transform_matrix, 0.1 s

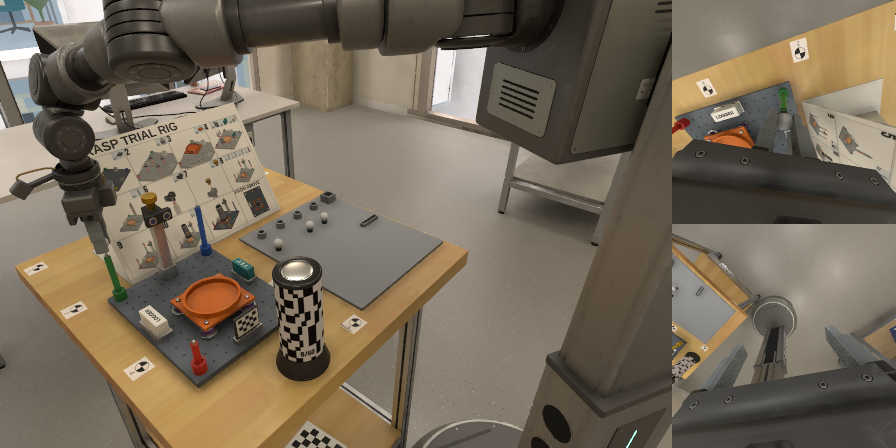R 330 -201 489, 0 0 -100, 0 -100 0, 110. L 353 781 148, 0 0 -100, 100 -2 0, 20. Base. Camera -428 604 601, 80 -28 -53, -34 -94 -1
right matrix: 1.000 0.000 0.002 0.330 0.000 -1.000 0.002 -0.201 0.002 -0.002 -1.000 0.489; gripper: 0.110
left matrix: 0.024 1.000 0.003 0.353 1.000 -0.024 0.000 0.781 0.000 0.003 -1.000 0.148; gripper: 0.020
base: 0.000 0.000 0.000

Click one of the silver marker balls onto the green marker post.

right matrix: 1.000 0.000 0.004 0.330 0.000 -1.000 0.002 -0.201 0.004 -0.002 -1.000 0.489
left matrix: 0.024 1.000 0.003 0.353 1.000 -0.024 0.001 0.780 0.001 0.003 -1.000 0.147; gripper: 0.000
